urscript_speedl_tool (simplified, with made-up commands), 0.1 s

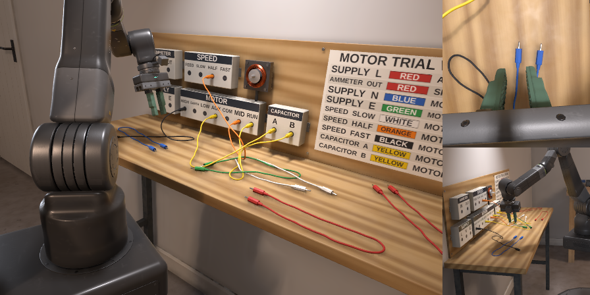R -192 247 997, 25 94 -21, -64 0 -77, 24. Base. Camera 1187, 2 34 94, 100 -5 0

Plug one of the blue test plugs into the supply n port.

speedl(in_tool([-0.029, 0.003, 0.079, -0.14, -0.06, 0.39]), a=5)
rq_move(201)
set_base([0.000, 0.000, 0.00])
